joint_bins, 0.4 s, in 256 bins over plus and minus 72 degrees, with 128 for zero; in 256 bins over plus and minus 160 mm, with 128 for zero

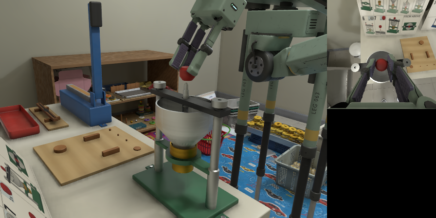R joints -75 105 57 111 81 87 -33, 718 85 1082, 53 -9 -85, -18 -98 0, 30. Torso joints 603. Camera 1096 428 1158, -64 -70 -31, -74 67 1

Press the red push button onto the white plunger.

129 128 130 128 128 128 128 37 128
